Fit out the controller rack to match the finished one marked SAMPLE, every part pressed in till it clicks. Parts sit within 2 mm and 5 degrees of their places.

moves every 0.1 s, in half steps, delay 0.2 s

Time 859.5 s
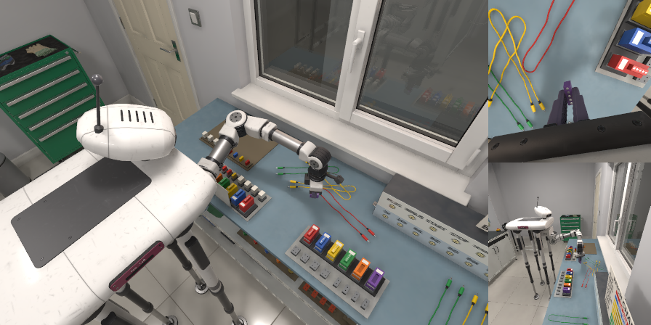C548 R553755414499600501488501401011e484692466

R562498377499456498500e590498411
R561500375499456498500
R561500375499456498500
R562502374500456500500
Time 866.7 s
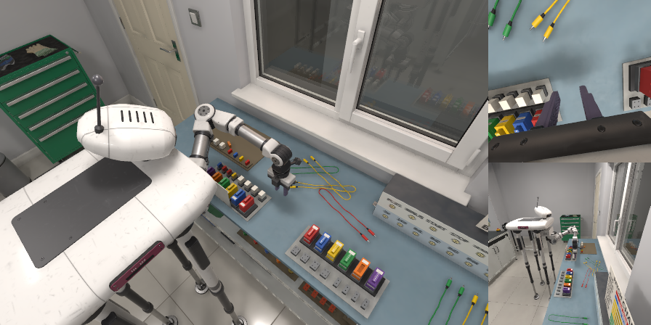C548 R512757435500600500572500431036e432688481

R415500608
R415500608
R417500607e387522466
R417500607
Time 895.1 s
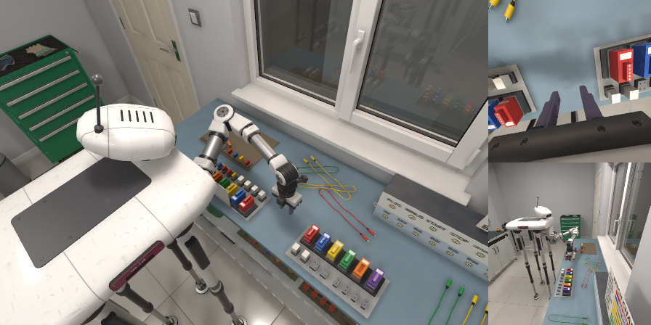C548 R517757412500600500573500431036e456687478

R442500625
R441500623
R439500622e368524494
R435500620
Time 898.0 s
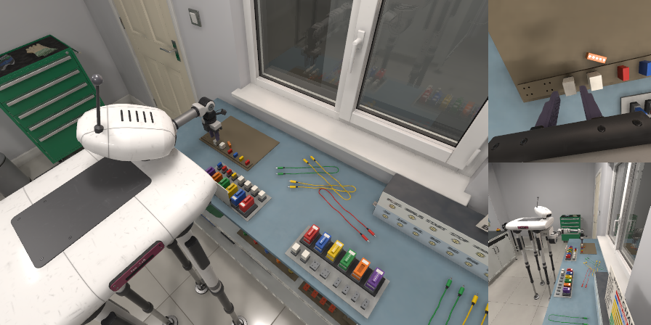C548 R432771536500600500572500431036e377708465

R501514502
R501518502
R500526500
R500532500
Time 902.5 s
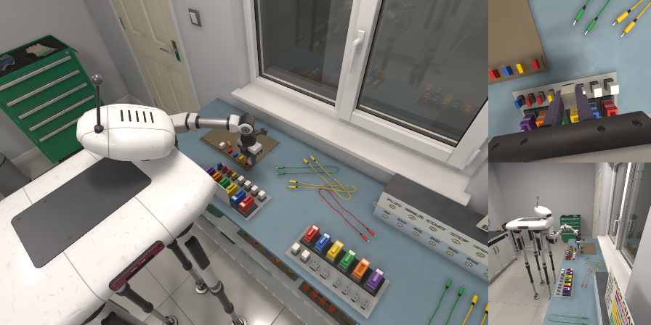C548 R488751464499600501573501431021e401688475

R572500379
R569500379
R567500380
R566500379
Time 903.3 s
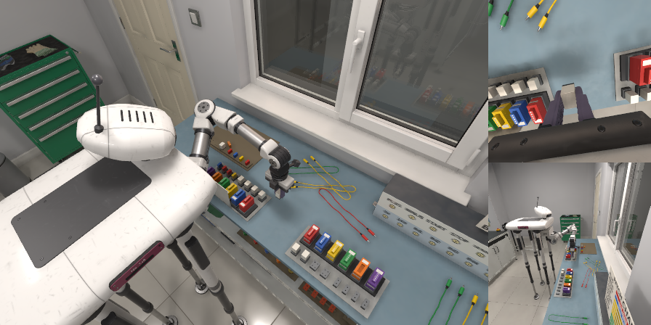C548 R517751415499600501573501431021e457682476

R560498374
R557500374
R552506374
R551516379
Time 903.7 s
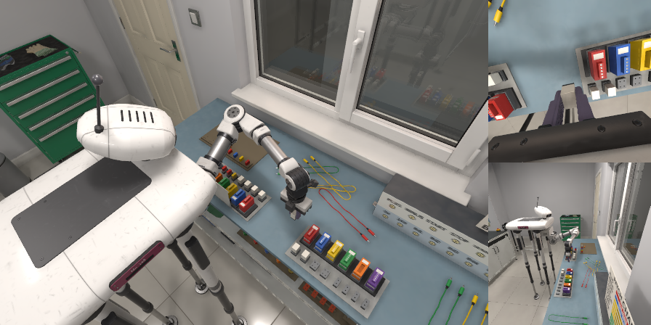C548 R530751389499600501573501431021e485682462

R545536391
R539560409497500500500
R528578436e553550449
R517582460
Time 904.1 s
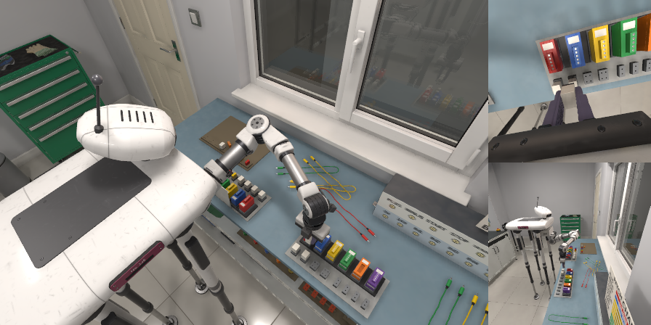C548 R540756365499600501573502431021e504685444

R508568481
R504548492
R502528499
R501514502
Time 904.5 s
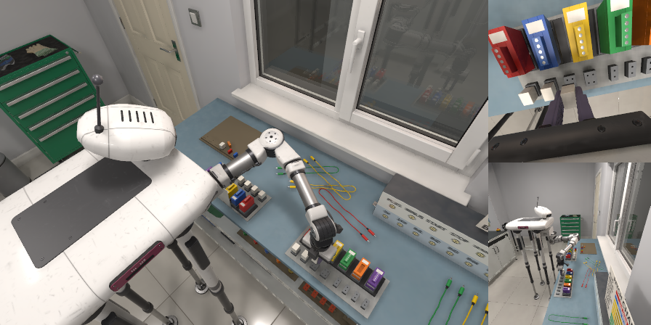C548 R543771357499600500573501431021e510693438

hold
hold
hold
R498502501
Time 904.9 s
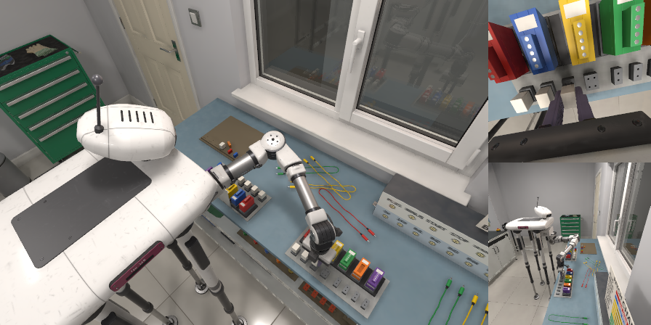C548 R543774357499600500573501431021e510694439

R497506500
R497510500502500499500
R499510498
R500512500
R500516500
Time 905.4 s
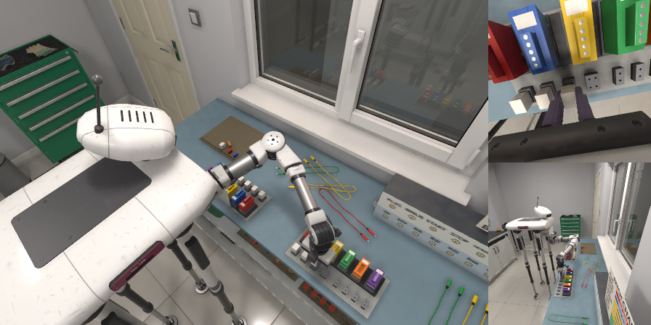C548 R543775357500600501573501431021e510695438

R500518500
R498520501
R498522501
R498522501
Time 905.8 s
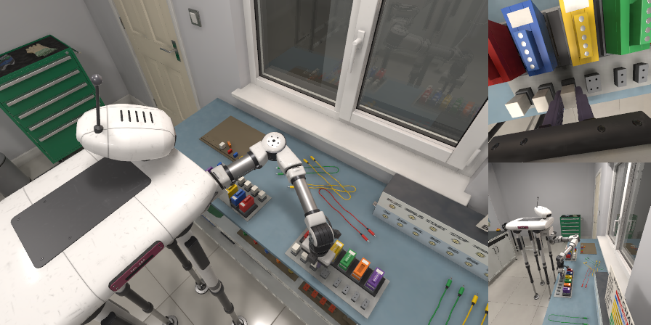C548 R543777357500600501573500431021e511696438

hold
hold
R500508503
R498500501
R498498501
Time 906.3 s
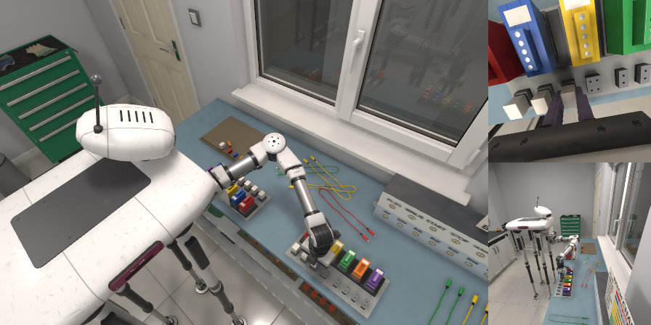C548 R543778357500600501573500431021e511696438

R498496501
hold
hold
hold
R500500500500500500500
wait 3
R500500500500500500515
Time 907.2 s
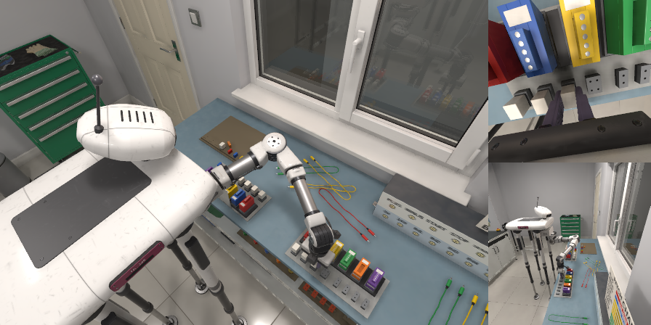C548 R543778357500600501573500431021e511696438

hold
hold
hold
hold
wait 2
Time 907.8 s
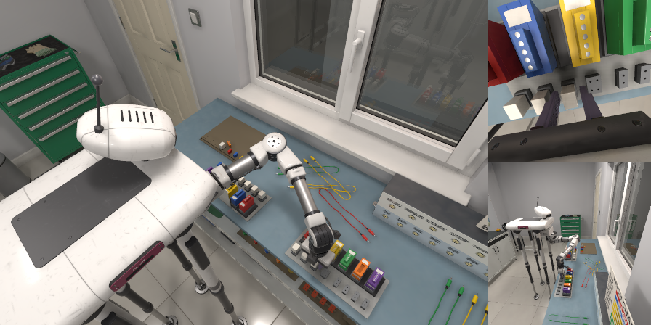C548 R543778357500600501573500431036e511696438

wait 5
R500492500
R498482501
R498464501
R498446504
R496430511
R491426523
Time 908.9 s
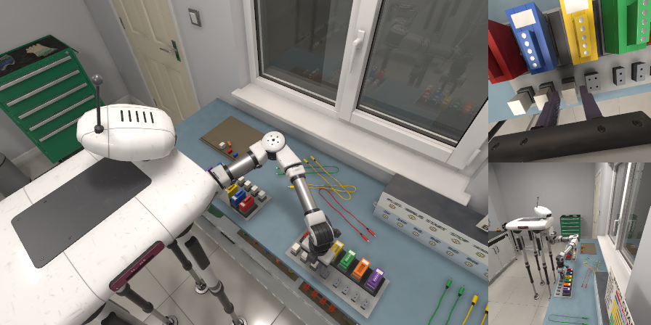C548 R543773357500600501573500431036e510692439

R483438545
R473456568
R462476593
R452488609
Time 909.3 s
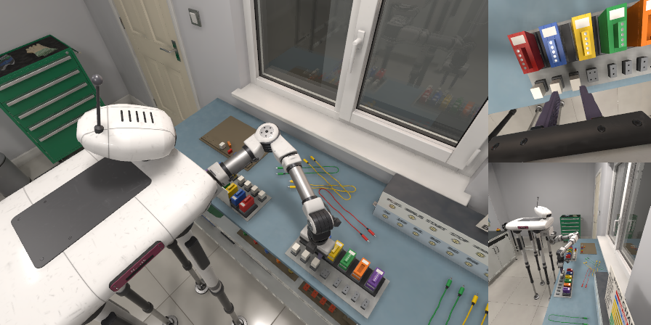C548 R540759364500600500573500431036e502685447

R447496618
R445500622e389504588
R444502624e381508579
R442502622e371508572
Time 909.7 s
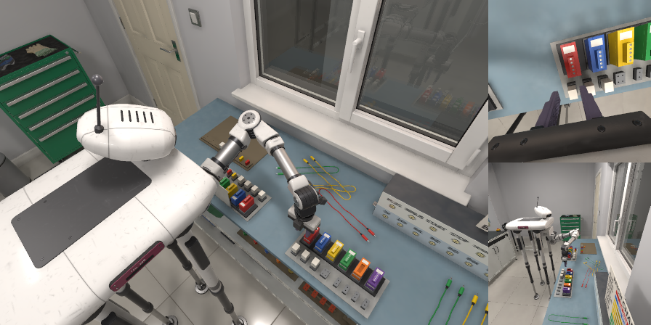C548 R530757386501600500573500431036e481683465

R439500622e363508560
R439500622e357508547
R438500620e354510534
R437500619e353516522
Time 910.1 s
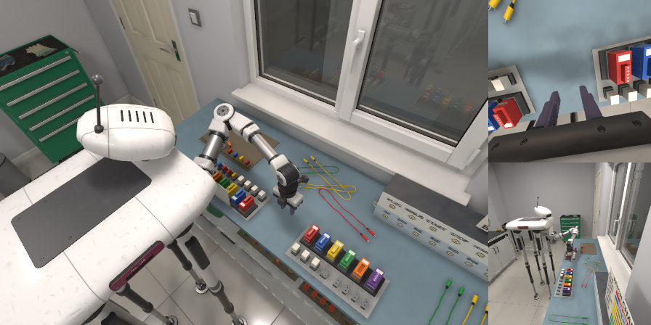C548 R518757411500600500573500431036e453685478

R435500620e355518510
R435500620e361516497
R434500618e368516487
R431502618e376520478
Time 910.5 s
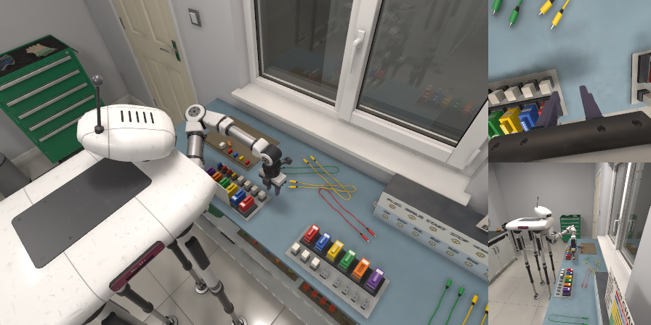C548 R504757436500600499573499431036e422689481

R430500617503500500500
R429500615
R429500615
R429500615
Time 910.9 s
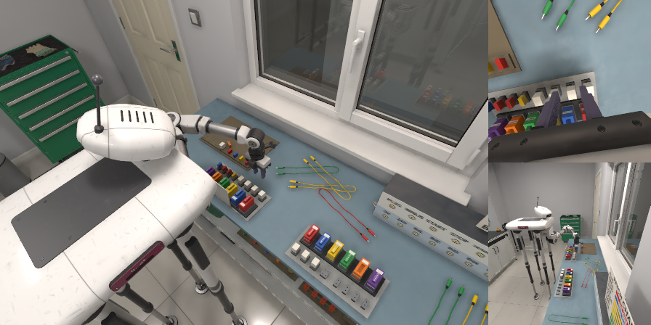C548 R489757460500600500573500431036e398693475

R426500615
R425498613
R423498612
R423500612
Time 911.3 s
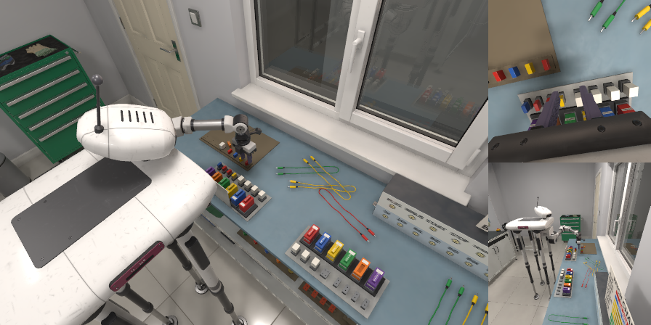C548 R474757484500600500573499431036e383695467

R421500611
R421502609e479516486
R424512603e486520493
R431524593e494522499
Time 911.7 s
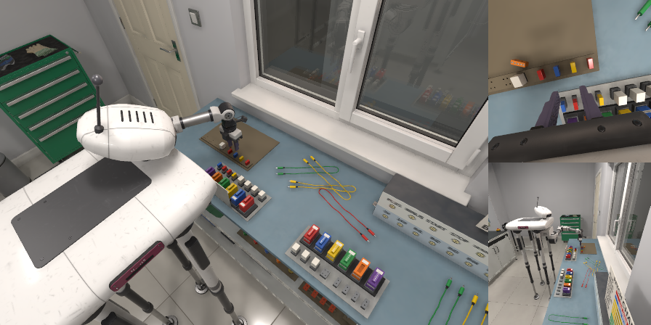C548 R457757507501600499573499431036e377698463

R444542574
R459556554
R477554535
R490544519
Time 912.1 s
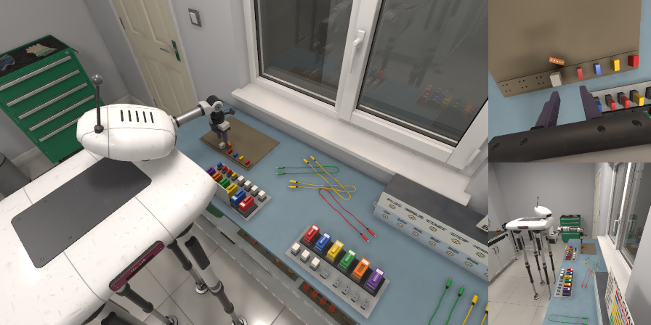C548 R443763524501600499573499431036e376703464

R498526507
R498514501
R500504500
hold
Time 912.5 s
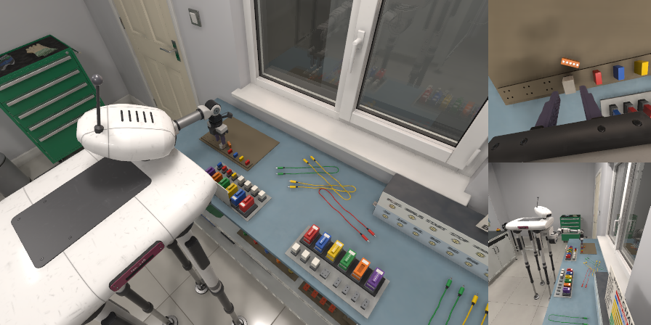C548 R441771527500600499573499431036e377706464

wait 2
R501502502
R504506502
R504512502
R503516500
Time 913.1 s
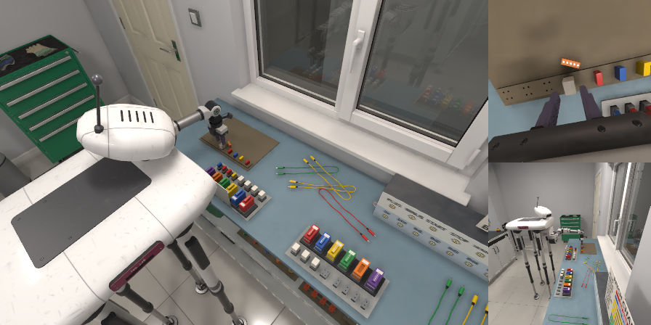C548 R441772527500600500573500431036e377707464

R501524502
R501532502
R500530500
R500522500
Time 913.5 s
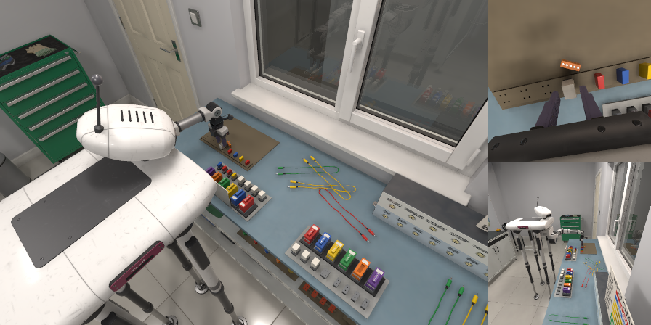C548 R442776528500600500573500431036e377709465

R500514500
hold
hold
hold
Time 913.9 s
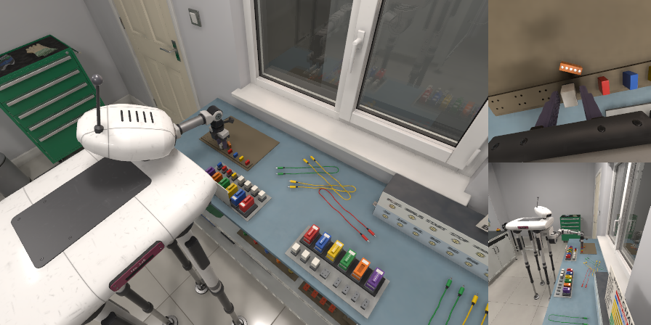C548 R442780528500600500573500431036e377711465

R500500500500498500464
hold
hold
hold
hold
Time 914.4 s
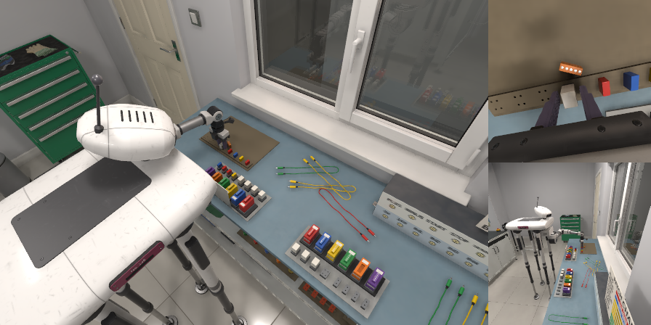C548 R442780528500600500573500432033e377711465

hold
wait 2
R500494500
R499484498
R502462496
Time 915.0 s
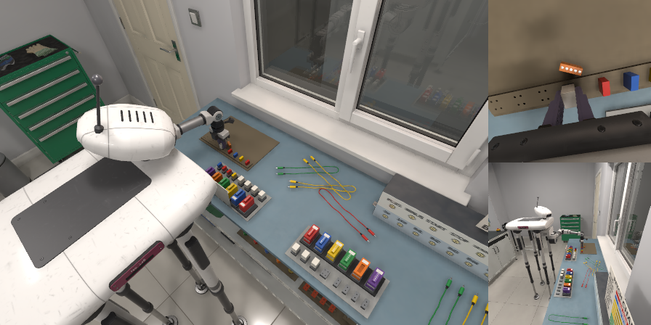C548 R442780528500600500573500432021e377711465

R507442489
R521422475
R533412458
R552412434
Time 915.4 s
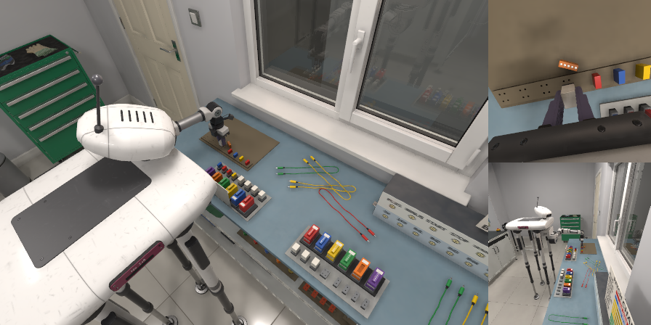C548 R444769525500600500573500432021e377705464

R567422414
R579442397e514468504
R582464389e518478509
R584484385e525482515
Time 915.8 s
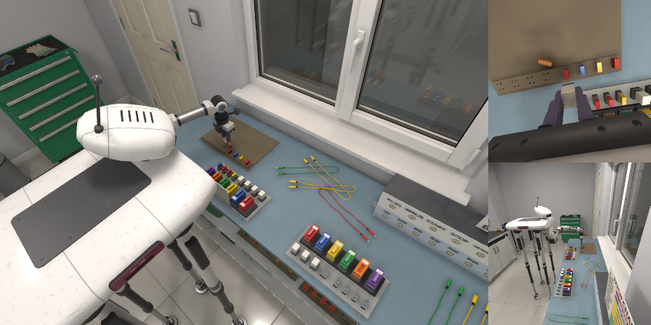C548 R456753509500600501573500432021e378695464

R584494385e536484522
R584500382
R584502382
R582502382
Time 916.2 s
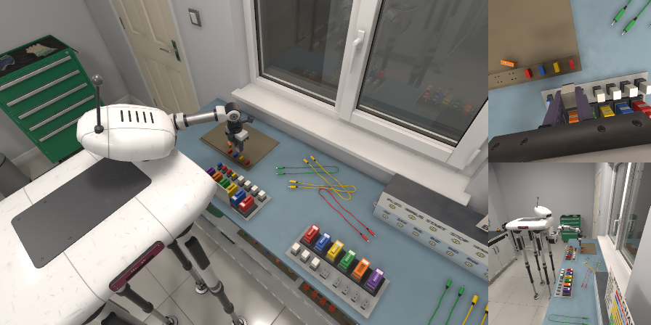C548 R474750486500600501573500432021e385692468

R580502380
R577500380
R577500380
R576500378e617482529
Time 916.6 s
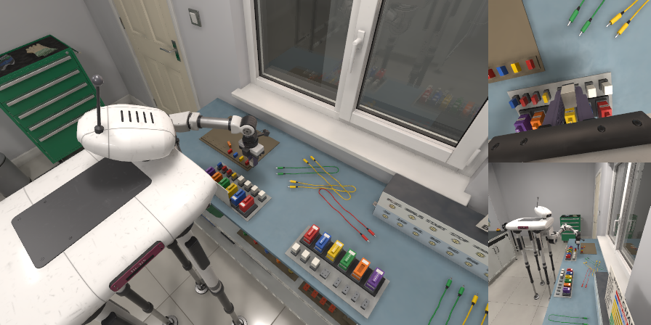C548 R491750461500600501573501432021e402687475

R575500380e629484521
R573500378
R571500378
R571500378e648506495
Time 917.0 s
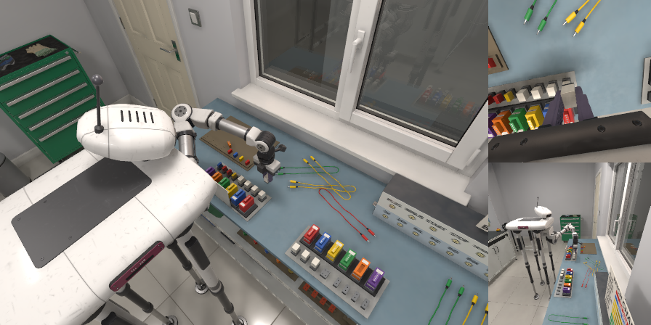C548 R506750437500600501573501432021e428682479

R571500378e654522486
R569500376e652514468
R568500375
R564500373
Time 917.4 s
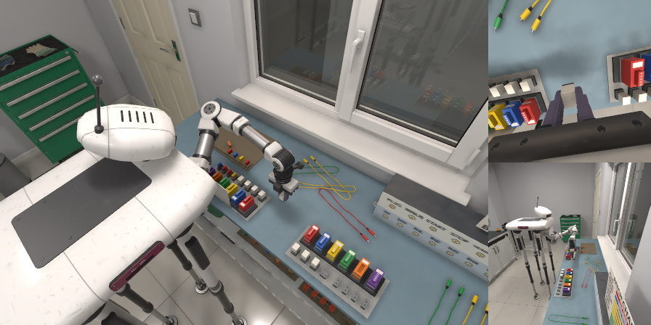C548 R521750411500600501573501432021e459683476

R564500373
R562498374497502500500
R562500374
R560504374
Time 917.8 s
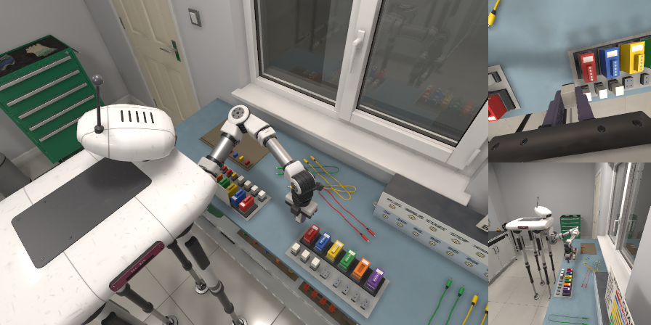C548 R535750385499600501573501432021e487681460

R559514377e594516397
R553534387e581528403
R544558405e567540414
R531576433
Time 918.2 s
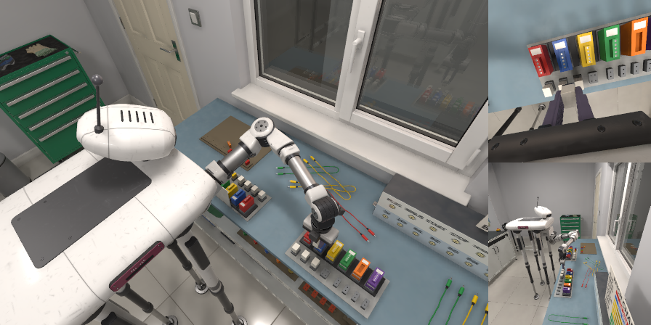C548 R546754360499600501573501431021e506684439

R521584459
R513572481
R505552493
R502528499
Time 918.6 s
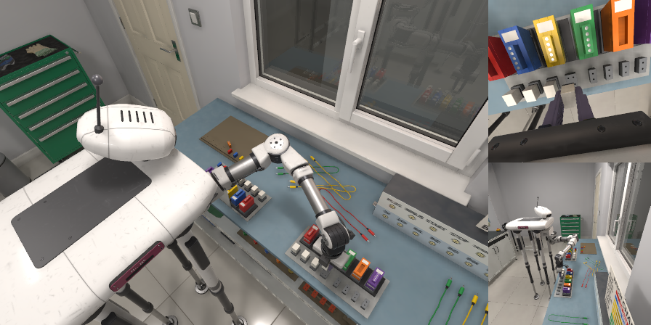C548 R551769349500600501573501431021e514693429

R500512500
R501504502
hold
hold
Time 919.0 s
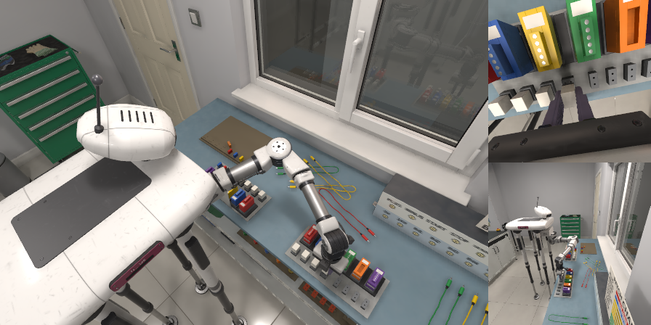C548 R551773349500600501573500431021e515694429

hold
R498502501
R498506501501498502500
R498510501
R500512500
R499512498
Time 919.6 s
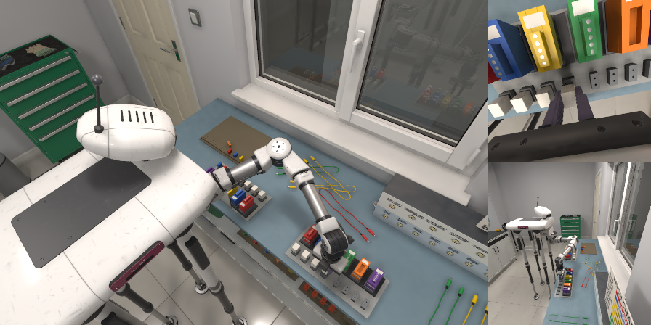C548 R551774349499600501573501432021e515695429

R499514498
R498518501
R498522501
R498522501
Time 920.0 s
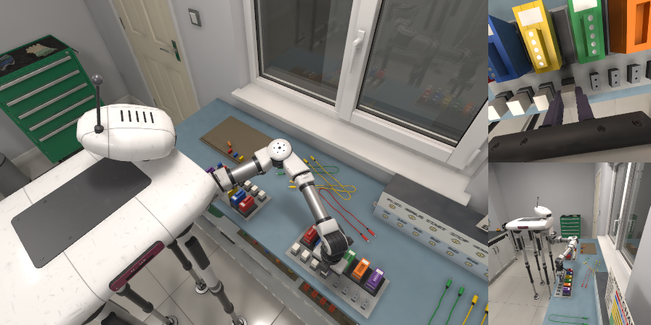C548 R551776349500600501573501432021e515696429

R500522503
hold
hold
R500508503
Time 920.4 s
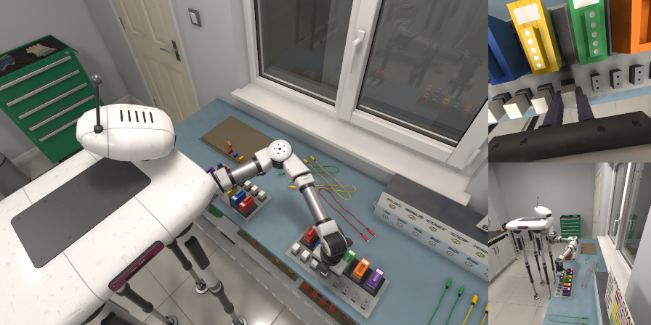C548 R551778349500600501573501432021e516697429

R498500501
R498498501
hold
R500496503
hold
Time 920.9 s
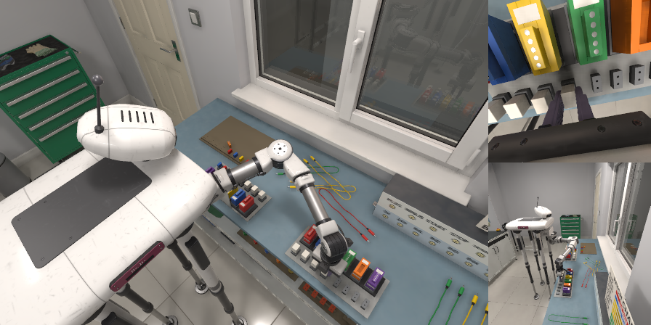C548 R551778349500600501573501432021e516697429

hold
R500500500500500500500
hold
hold
hold
R500500500500500500515
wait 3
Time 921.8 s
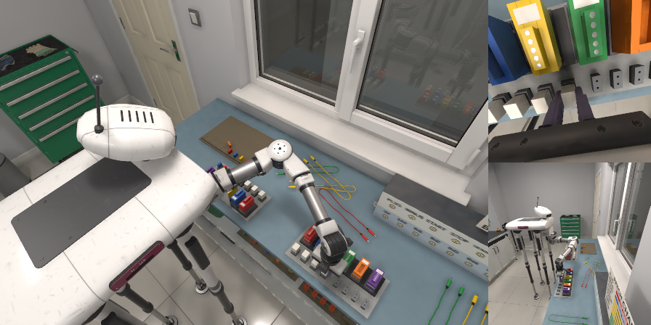C548 R551778349500600501573501431021e516697429

hold
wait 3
R498492501
R498482501
R500462503501500502500
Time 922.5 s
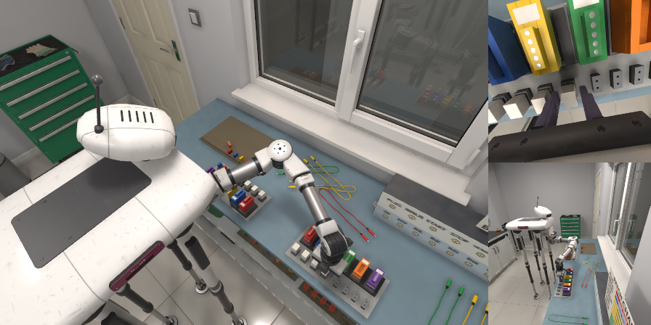C548 R551777349500600501573501432036e515696429

R498444504
R496426511500498500500
R488420523500496500500
R478430546500492500500
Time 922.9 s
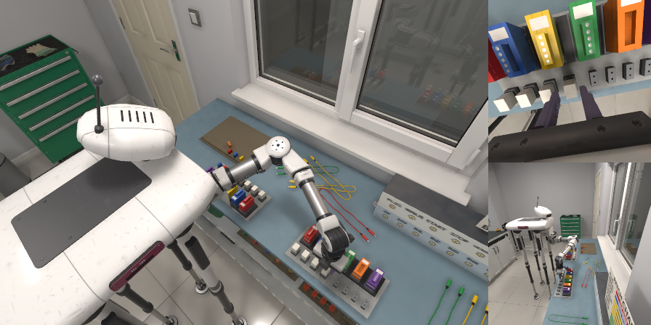C548 R551767350499600501573501432036e514691430

R466448569500488500500
R455468594500484500500
R447484608501482502500
R443494619501480502500e413492599
